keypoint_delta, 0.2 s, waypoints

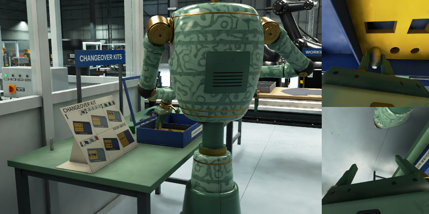R 465 335 1792, 0 100 0, -99 0 -14, 110. L -13 447 1898, -27 94 21, -64 -1 -77, 29. Base. Camera 504, 0 17 98, 100 1 0

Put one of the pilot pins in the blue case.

R500500500 L501504499506501509493501493 B500500499
